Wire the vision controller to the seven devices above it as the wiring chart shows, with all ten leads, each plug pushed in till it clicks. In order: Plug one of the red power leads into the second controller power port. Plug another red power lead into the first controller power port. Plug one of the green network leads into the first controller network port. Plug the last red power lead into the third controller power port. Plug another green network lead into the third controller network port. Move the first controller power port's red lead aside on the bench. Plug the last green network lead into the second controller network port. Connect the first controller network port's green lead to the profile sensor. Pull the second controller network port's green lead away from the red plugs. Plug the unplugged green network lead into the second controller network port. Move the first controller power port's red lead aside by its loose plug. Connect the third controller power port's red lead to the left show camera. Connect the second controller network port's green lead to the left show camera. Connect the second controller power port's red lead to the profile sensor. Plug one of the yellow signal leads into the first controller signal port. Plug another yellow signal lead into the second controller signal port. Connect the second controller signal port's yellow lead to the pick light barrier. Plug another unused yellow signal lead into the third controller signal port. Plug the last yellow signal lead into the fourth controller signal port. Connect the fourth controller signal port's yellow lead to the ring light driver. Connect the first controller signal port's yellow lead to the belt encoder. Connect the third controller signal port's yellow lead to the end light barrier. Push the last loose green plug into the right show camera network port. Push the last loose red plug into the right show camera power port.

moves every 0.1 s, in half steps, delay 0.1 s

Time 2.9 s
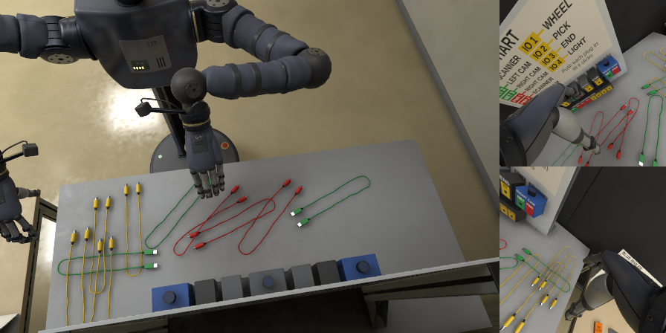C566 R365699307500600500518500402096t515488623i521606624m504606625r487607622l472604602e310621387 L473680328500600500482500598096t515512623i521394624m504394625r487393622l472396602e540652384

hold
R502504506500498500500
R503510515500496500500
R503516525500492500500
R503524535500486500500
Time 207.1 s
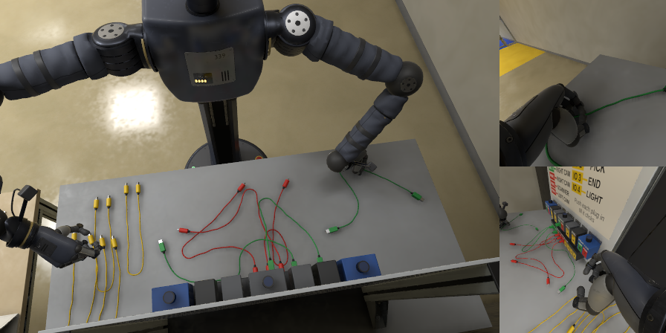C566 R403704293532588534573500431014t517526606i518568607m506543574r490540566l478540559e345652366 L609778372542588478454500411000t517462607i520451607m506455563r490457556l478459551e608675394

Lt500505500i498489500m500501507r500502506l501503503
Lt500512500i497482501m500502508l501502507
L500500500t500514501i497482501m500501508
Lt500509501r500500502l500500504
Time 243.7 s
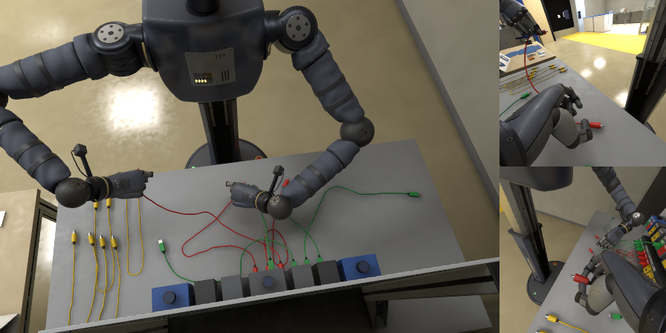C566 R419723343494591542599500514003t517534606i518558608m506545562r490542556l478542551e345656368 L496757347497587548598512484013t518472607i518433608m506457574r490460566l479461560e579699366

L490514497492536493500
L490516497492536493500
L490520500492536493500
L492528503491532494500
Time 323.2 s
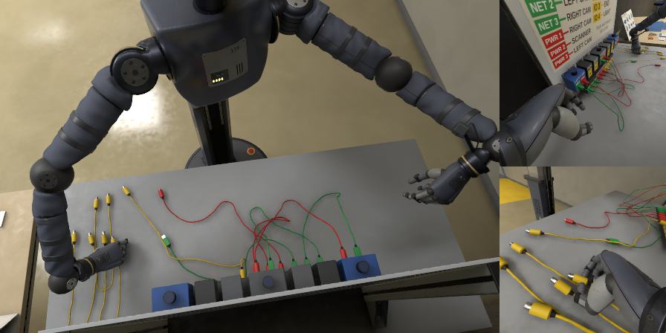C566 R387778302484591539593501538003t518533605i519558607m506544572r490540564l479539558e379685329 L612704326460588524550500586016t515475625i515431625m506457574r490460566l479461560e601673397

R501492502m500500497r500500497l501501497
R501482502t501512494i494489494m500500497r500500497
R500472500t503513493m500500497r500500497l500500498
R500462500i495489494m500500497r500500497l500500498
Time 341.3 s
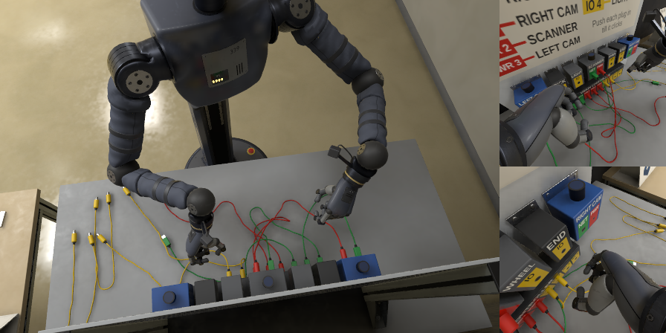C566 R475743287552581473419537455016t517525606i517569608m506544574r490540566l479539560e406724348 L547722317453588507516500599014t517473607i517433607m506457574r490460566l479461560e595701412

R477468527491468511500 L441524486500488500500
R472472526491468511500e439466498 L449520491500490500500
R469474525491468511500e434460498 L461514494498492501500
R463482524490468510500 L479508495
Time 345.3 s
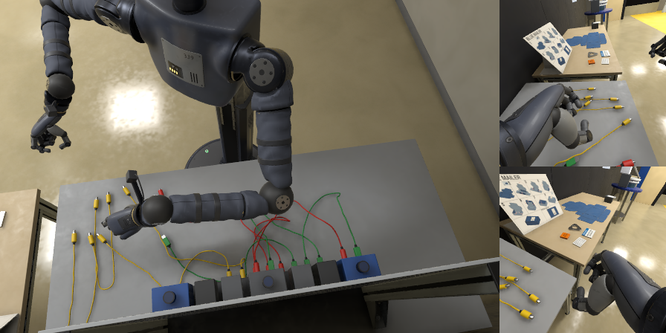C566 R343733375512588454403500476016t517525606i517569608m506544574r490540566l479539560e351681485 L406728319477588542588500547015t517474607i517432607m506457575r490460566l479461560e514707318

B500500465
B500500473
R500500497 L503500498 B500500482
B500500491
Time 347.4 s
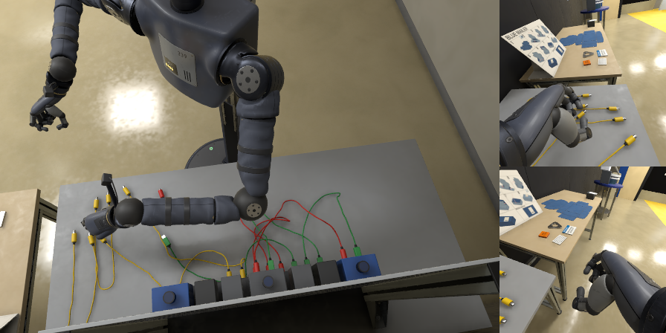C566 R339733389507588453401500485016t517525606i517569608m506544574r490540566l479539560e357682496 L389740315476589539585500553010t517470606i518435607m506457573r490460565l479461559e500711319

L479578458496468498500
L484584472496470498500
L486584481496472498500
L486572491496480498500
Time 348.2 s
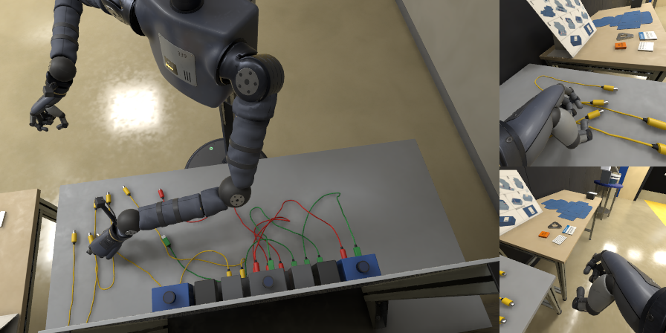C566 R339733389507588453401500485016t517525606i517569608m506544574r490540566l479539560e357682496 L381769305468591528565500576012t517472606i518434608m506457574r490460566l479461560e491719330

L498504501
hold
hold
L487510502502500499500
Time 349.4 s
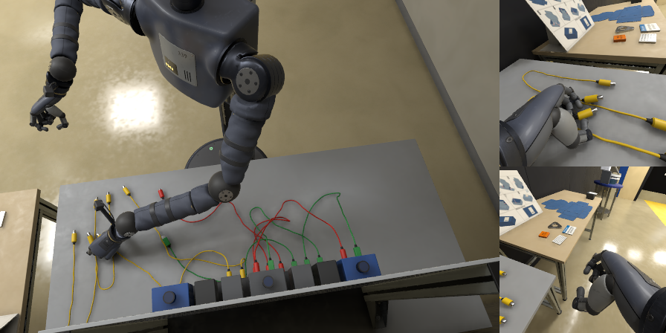C566 R339733389507588453401500485016t517525606i517569608m506544574r490540566l479539560e357682496 L376778306468591528566500576012t517472606i518434608m506457574r490460566l479461560e484720333

L500504500t500496500i500504500
Lt500495500i500505500
hold
Li500505500
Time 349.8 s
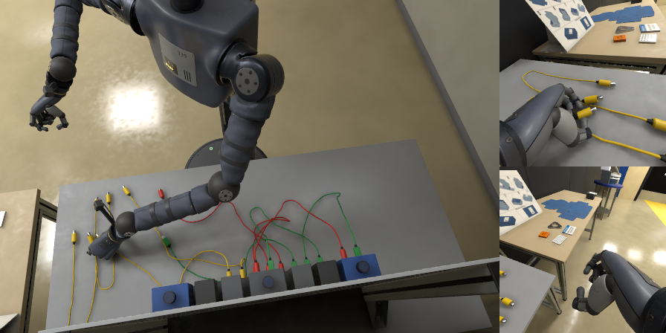C566 R339733389507588453401500485016t517525606i517569608m506544574r490540566l479539560e357682496 L376778306468591528565500576007t517468606i518436608m506457574r490460566l479461560e484720333

Li501505500
Lt500499500i501506500
Lt500498500i501506499
Lt500499499i500504498
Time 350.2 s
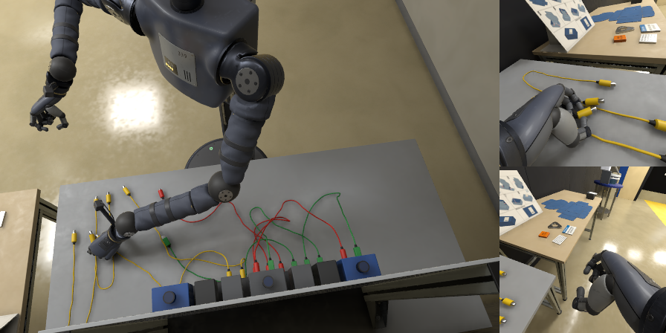C566 R339733389507588453401500485016t517525606i517569608m506544574r490540566l479539560e357682496 L376778306468591527565500576004t517467607i518440609m506457574r490460566l479461560e484720333

Lt501493496i501508495m500500498r500500498l500500498
Lt501488494i502512493m500500497r500500497
L503504500t502488494i503513493m500500497r500500497l501500497
L503496500m500500497r500500497
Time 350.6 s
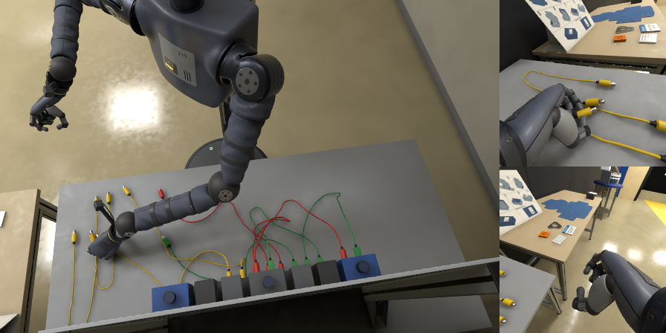C566 R339733389507588453401500485016t517525606i517569608m506544574r490540566l479539560e357682496 L376778306468591528565500576002t517466605i518441607m506457572r490460564l479461558e484720333

L501488502m500500497r500500497l501499498
L500474500t502488494m500500497r500500497l500500498e506494488
L500464500m500500497r500500497l500500498e508492484
L500454500
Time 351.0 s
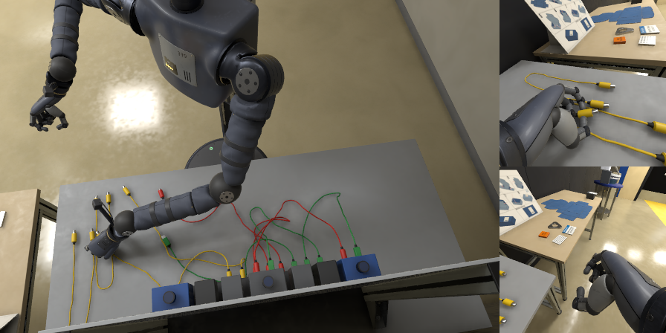C566 R339733389507588453401500485016t517525606i517569608m506544574r490540566l479539560e357682496 L376774306468591528565500576002t516466607i523442608m506456568r490460560l479460555e485719332

L500452500m500500497r500499497l500499498
L500468500
hold
Lm500499498r499499499l500499498
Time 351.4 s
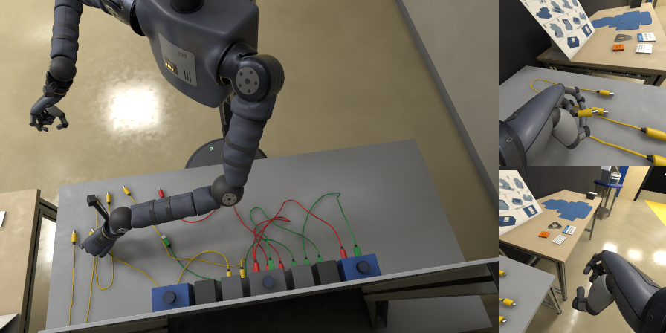C566 R339733389507588453401500485016t517525606i517569608m506544574r490540566l479539560e357682496 L376767306468591528565500576002t516466607i523442608m507456565r490459557l479460553e486718330

hold
L503498500
L516488501m500499499r500498499
L533476501503498500500
L554462500507494500500
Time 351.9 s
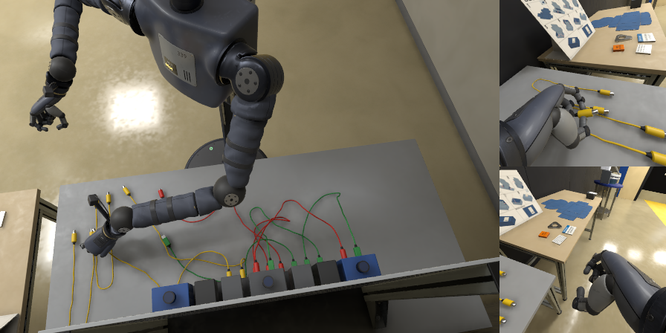C566 R339733389507588453401500485016t517525606i517569608m506544574r490540566l479539560e357682496 L380764306468590528565499576003t516466607i523442608m506455562r490457556l478459551e490718329

L570450498513488498500
L580444498520482500500
L584440500526476501500
L586444499526474498500
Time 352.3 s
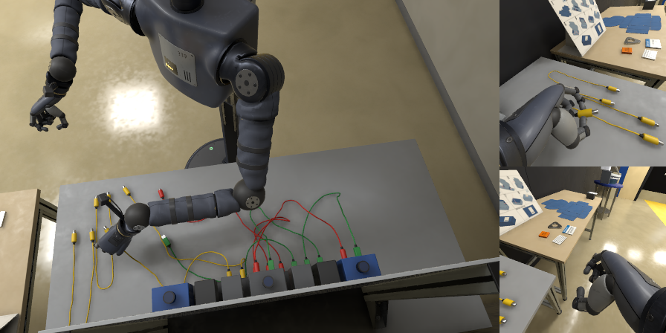C566 R339733389507588453401500485016t517525606i517569608m506544574r490540566l479539560e357682496 L394754306464587534556491582003t516466607i523442608m506455562r490457556l478459551e502719327

L583446499526474498500e569490492
L580452498526472498500e565488494
L579458497525472497500
R503498490500492500500 L575462494524472495500
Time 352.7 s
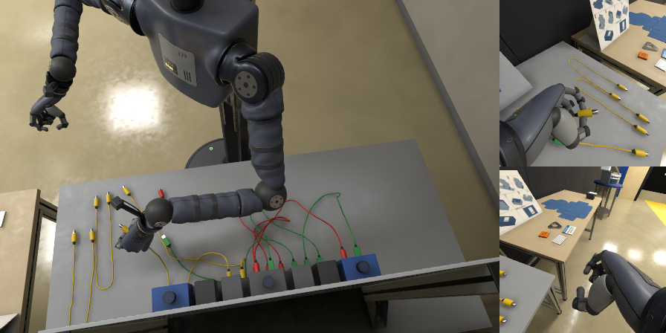C566 R339733389507588453401500485016t517525606i517569608m506544574r490540566l479539560e357681496 L414741306456579542535472589003t516466607i523442608m506455562r490457556l478459551e521717327

R506496478501484502500 L572466494524470495500
R509494469501478502500 L571470495524470495500
R510492460500472500500 L570474494522470493500
R511490457502468499500 L567478493524470492500
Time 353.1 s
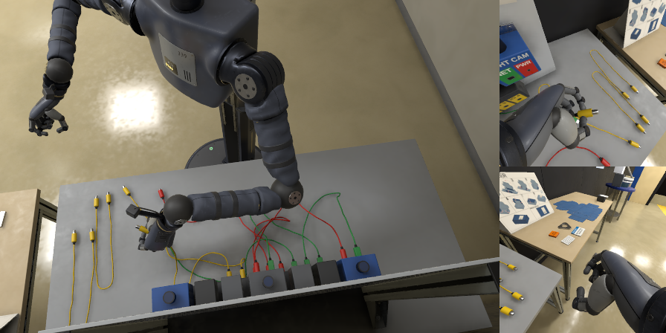C566 R341732382514588455405500469016t517525606i517569608m506544574r490540566l479539560e355683493 L430734305449574544513456589003t516466607i523442608m506455562r490457556l478459551e531715328

R513490456502468499500 L566482492524472492500
R513492456500468500500 L563484491524472492500
R514492455497468500500 L563484491524470492500
R514490455497468500500 L563486491522470493500
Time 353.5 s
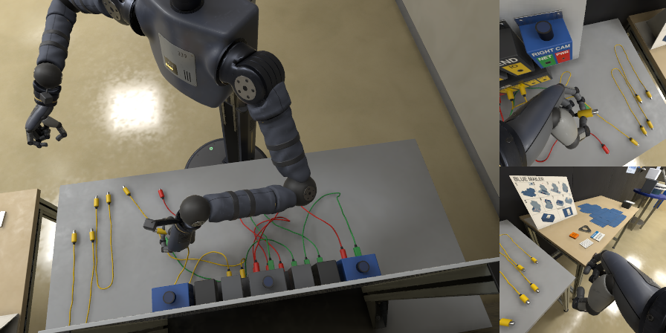C566 R344730373525588461415500447016t517525606i517569608m506544574r490540566l479539560e353686486 L444730303442569544491441580003t516466607i523442608m506455562r490457556l478459551e540712329

R514490455500468500500 L564488493521472492500
R515490457500470500500 L563488491521472492500
R515492457500470500500 L560488491522470493500
R515492457500470500500 L561490492522470496500
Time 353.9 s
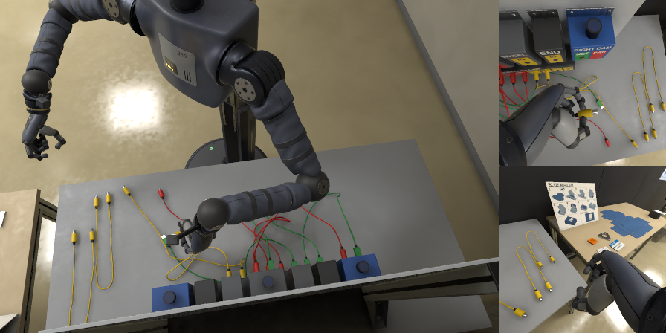C566 R348728363534588468430500428016t517525606i517569608m506544574r490540566l479539560e350690477 L457727301436565541471430565003t516466607i523442608m506455562r490457556l478459551e548708331

R517492455500470500500 L564492493519470496500
R520492456498472501500 L566492492519468496500
R520492456498474501500 L566492492519468496500e549468516
R519494459500474500500 L567494493516468495500e557456517
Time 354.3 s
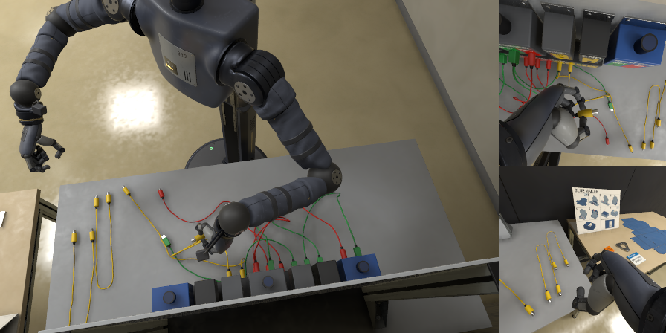C566 R352727355539588475446500416016t517525606i517569608m506544574r490540566l479539560e348693469 L470725299429561535457423547003t516466607i523442608m506455562r490457556l478459551e555706335

R521492457500474500500 L569494492514466495500
R523492456500476500500 L570494494512466496500
R522494459500476500500 L571494495511466495500e537486540
R522496459500476500500 L572496497508464494500e540478540
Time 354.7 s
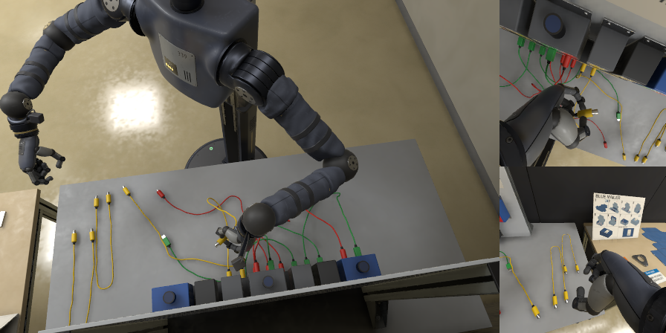C566 R357725344544588484465500406016t517525606i517569608m506544574r490540566l479539560e347697454 L487724297423561520443421523003t516466607i523442608m506455562r490457556l478459551e567699344

R524494458500478500500 L572496497502464493500e531488546
R525494459500478500500 L570498498500464490500e531486546
R524494458500478500500 L570498498499466488500e527486544
R524496458500480500500 L567500500495466486500e517498544
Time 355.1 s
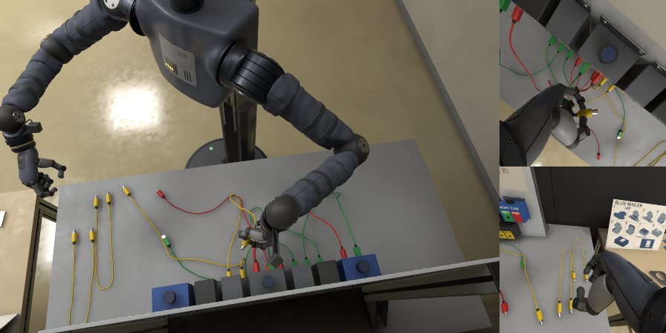C566 R362724337546588491480501402016t517525606i517569608m506544574r490540566l479539560e348698445 L501723296424565502435424508003t516466607i523442608m506455562r490457556l478459551e573697351

R525496459498480501500 L564502503494466485500e510506545
R525496459498480501500 L561504502491468481500e510506540
R523496461500480500500 L560504504490470480500e509502536
R525496459500480500500 L556506506490470480500
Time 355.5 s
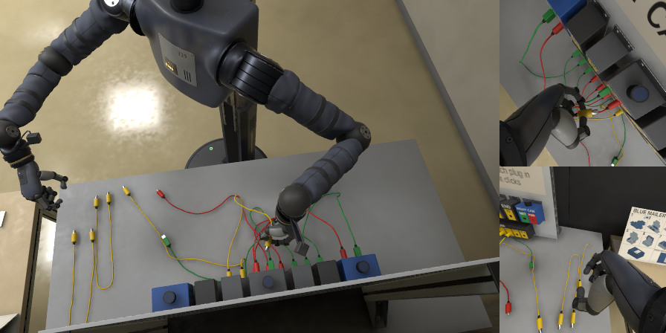C566 R368723326547588499498500400016t517525606i517569608m506544574r490540566l479539560e350698429 L517724295437574477425434493003t516466607i523442608m506455562r490457556l478459551e576697363

R525496459500480500500 L554510505492470479500
R525494459500480500500 L552512507491472477500
R525494459500480500500 L550514508491474474500
R528496460500480500500 L549516509493474473500
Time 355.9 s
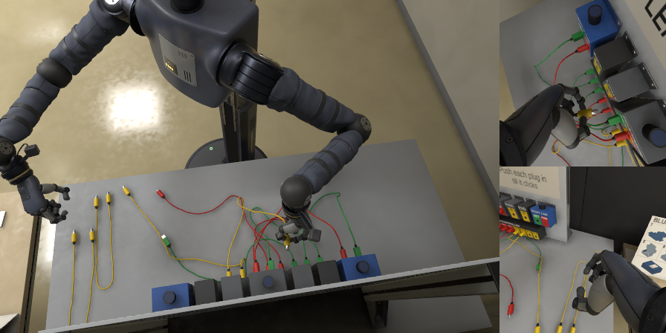C566 R374722318546588507514500401016t517525606i517569608m506544574r490540566l479539560e353696415 L530727296457581460418447480003t516466607i523442608m506455562r490457556l478459551e578697369

R526496458500480500500 L552518507494474475500
R525496459498480501500 L562524504494474475500
R525496459498480501500 L572532500495478476500
R526496461500482500500 L561538485497486485500
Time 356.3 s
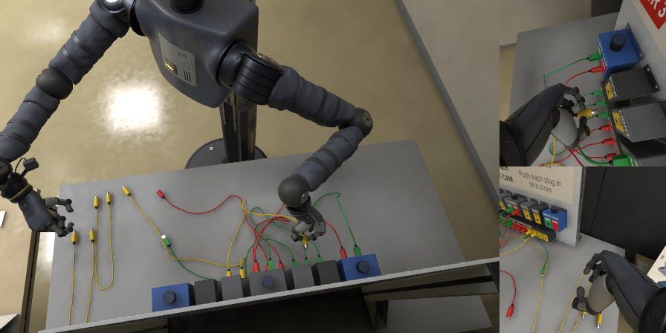C566 R379722309545588514529500404016t517525606i517569608m506544574r490540566l479539560e359692402 L545732296481585450414461467003t516466607i523442608m506455562r490457556l478459551e579696374

R524496462500482500500 L543540471
R519498469500486500500 L524534468500498497500
R513498478500490500500 L508524474
R505498489498494501500 L501512487
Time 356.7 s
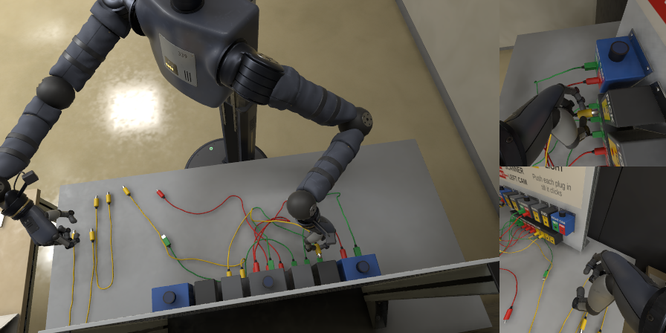C566 R383721303543588519539500408016t517525606i517569608m506544574r490540566l479539560e364687393 L551740291485585450414464464003t516466607i523442608m506455562r490457556l478459551e578696373

R502498499
hold
hold
hold
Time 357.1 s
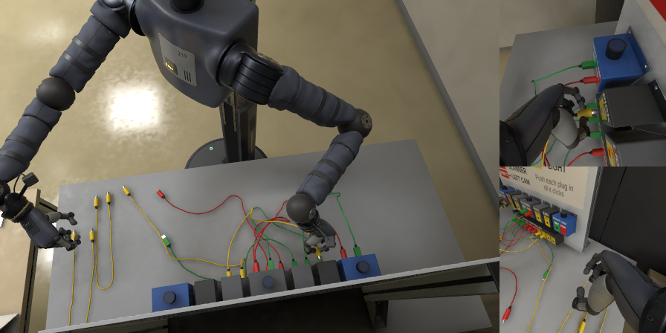C566 R384721302543588519541500409016t517525606i517569608m506544574r490540566l479539560e366686391 L551740290485585449414464464003t516466607i523442608m506455562r490457556l478459551e578697372

hold
L502502496501496502500
L502502493501492502500
L502500493
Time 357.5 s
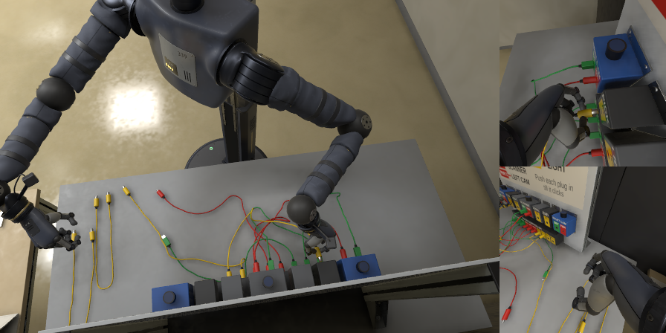C566 R384721302543588519541500409016t517525606i517569608m506544574r490540566l479539560e366686391 L551741289486585449415463461003t516466607i523442608m506455562r490457556l478459551e578697370

L501500492
L501500492
L501500492
L501498492
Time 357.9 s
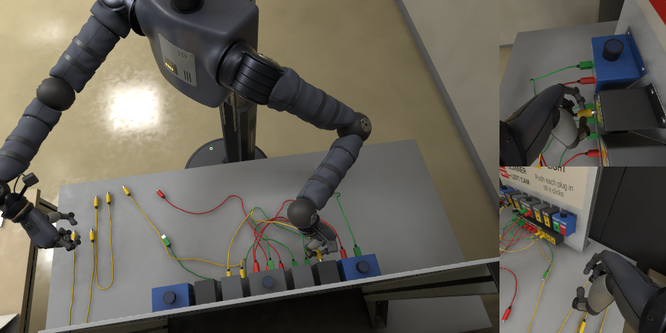C566 R384721302543588519541500409016t517525606i517569608m506544574r490540566l479539560e366686391 L552741287486585450415463461003t516466607i523442608m506455562r490457556l478459551e577697369

L501498492
hold
hold
hold
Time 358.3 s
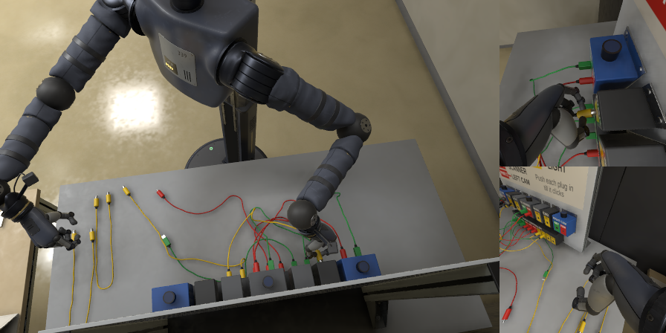C566 R384721302543588519541500409016t517525606i517569608m506544574r490540566l479539560e366686391 L552741287486585450416464461003t515466606i523442608m506455562r490457556l478459551e577697368

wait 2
L502496489497500500500
L503492483494498499500t505481489i499517489m500500501l500500501
L502490479493498498500t507475483i500523483
L501490477492498496500i502524482
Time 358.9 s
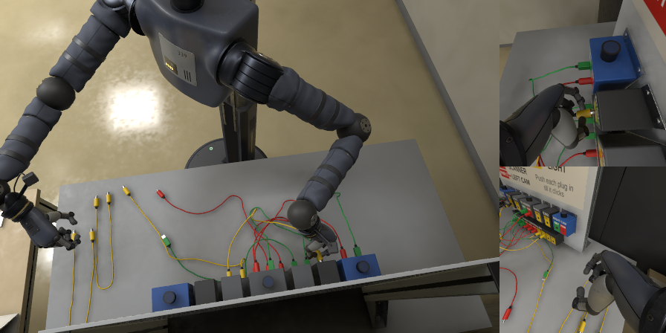C566 R384721302543588519541500409016t517525606i517569608m506544574r490540566l479539560e366686391 L552740286487584448416463461002t513465606i520442608m506455563r490457556l478459551e577698368

L503492478492496496500t509475483i505525481
L506492474493498498500l500500499
L505492469493498498500t508475483m500500499e501492482
L505492466493498498500
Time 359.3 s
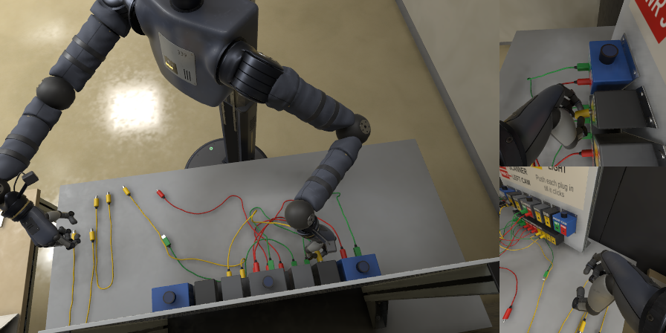C566 R384720303543589519541499409016t517525606i517569608m506544574r490540566l479539560e366686391 L552739285490583445416464461002t512464605i518441608m506455563r490457556l478459551e577697366

L504494468
L500494473494500499500
L499498491
L502500503
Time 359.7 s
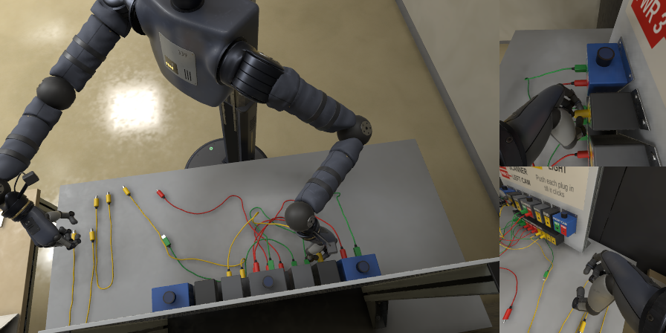C566 R384720302543589519541500409016t517525606i517569608m506544574r490540566l479539560e366686391 L552739283492581442416463461001t510463605i518440609m506455562r490457556l478459551e577697366

L502500503
L501500502
hold
L500500500
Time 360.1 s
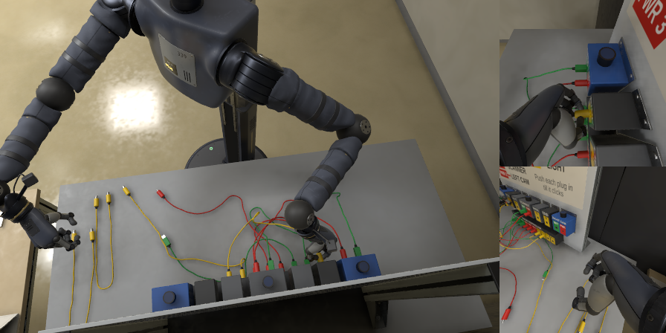C566 R384721302543588519541500409016t517525606i517569608m506544574r490540566l479539560e366686391 L552739283491581442415463461001t511464605i518441609m506455562r490457556l478459551e577698368

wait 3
L501500502
hold
hold
R495500516t500501500i500498499 Lt509477485i505524482m500501501r500500501l501500501
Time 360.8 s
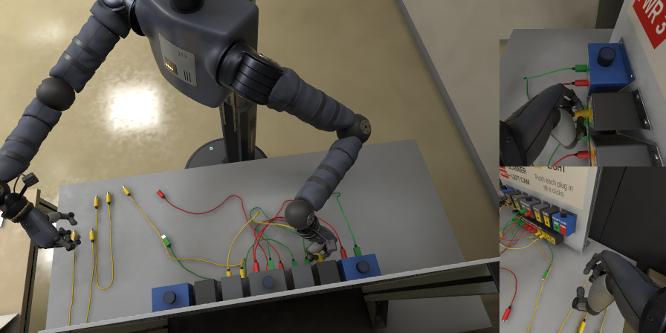C566 R384721302543588519541500409016t517525606i517569608m506544574r490540566l479539560e366686391 L552739283491581442415463462001t512464606i518441609m506455562r490457556l478459551e577698368

R488504538t500507498i501493497m500500498r500501498l500500498 Lt507489493i502512491m500501505r500501502l501502502
R480508561500498500500t500502500i500498500m499500500r500500499l500500499 Lt505504501i499496498m500501508r500501505l501501504
R477508577502496499500t500508498i501493498m500500498r500500498l500501498e458526571 L503500500t505509500i499490499m500499508r500502505l501501505
R472508587502494499500t500498501i499502501m500500501r500500501l500500501 Lt505511501i499489500m500500504r500501505
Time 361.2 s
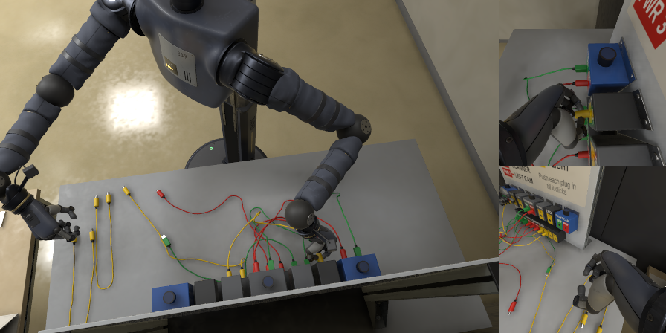C566 R381722312542589519542500409010t517529605i518565607m506544573r490540565l479539559e359692403 L553739284491581442415463461004t514467606i518439607m507456569r490458559l478460554e577698368

R470510594500494500500i500503501 L501500502i499493501m500500502r500501504e494512505
R469510600500494500500i499504502 L501500502t501503500i500499500m500501503r500501505l500500502e488518507
R467508601502492499500 L501498502r500500505e489516505
R468506598500492497500 L505484506t500499500r500500506l500500502
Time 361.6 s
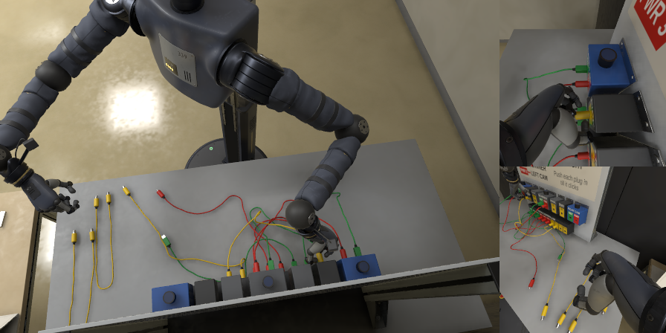C566 R375724330541589521545500411012t517528606i518566607m506544574r490540566l479539559e352695417 L553739284491581442416463461018t517476606i517430608m507456572r490460564l479460557e576700369

R468506598500492497500 L507468510500502500500r500500504
R469504600502492499500 L508456511500508500500r500501500l500500501
R469504600502492499500 L508452514501516502500r500500498
R469504600502492499500 L509460513501526502500r500500498
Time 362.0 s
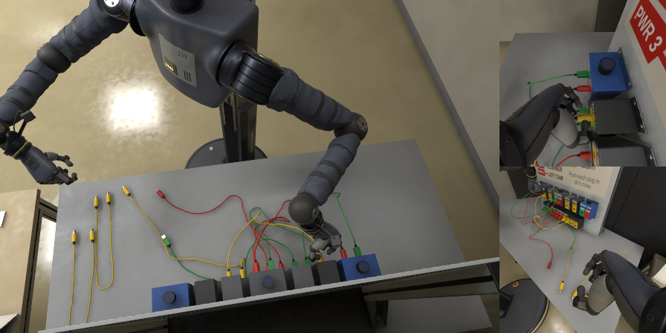C566 R368725352541588523550500413013t517527606i517567608m506544574r490540566l479539559e348697437 L554733285490581442415463464016t517475606i517431607m507456574r490460569l478460559e576700371

R468504598500494500500 L510472510500534503500r500500498e513480542
R468502598500494500500 L508480511500536503500e513480548
R470502598502492499500 L508482514500536503500e500498547
R469504597502492499500 L509484516501536502500e491514549
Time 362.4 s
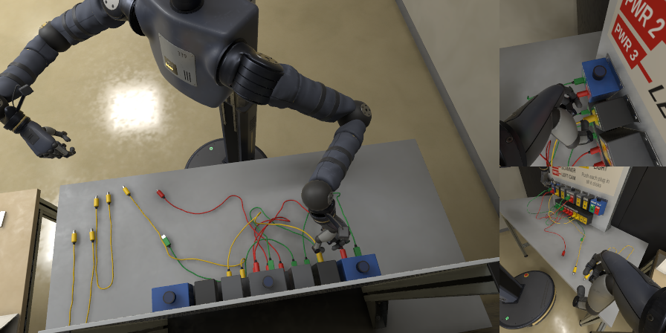C566 R361726374539589525554500416013t517527606i517567608m506544574r490540566l479539559e346694457 L556726288475581447409461484016t517475606i517431607m507456574r490460567l478460559e579696380

R468506598502492499500 L510486517501538502500e482522543
R468506598502492499500 L509488519501538502500e481522539
R469508597500492500500 L507488517501536502500e481522531
R470510598501494502500 L507486517501536502500e482520523
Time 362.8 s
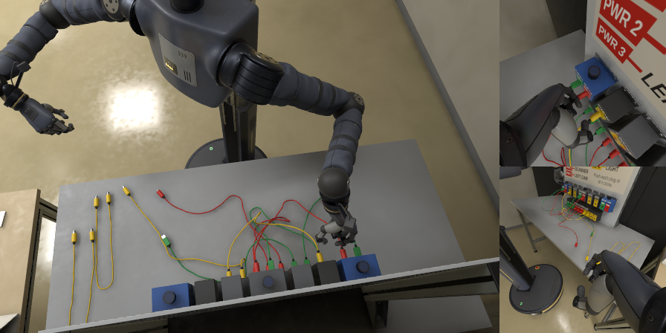C566 R353727399538588528559500420013t517527606i517567608m506544574r490540566l479539559e347683478 L557722293458581458409460513016t517475606i517431607m507456574r490460567l478460559e575701390

R468510598503494500500 L507486517501536502500
R469514597502492499500 L510486520501534502500
R469518597502492499500 L510486520501532502500e496498518
R469522597500492500500 L504490512501520502500e495506506
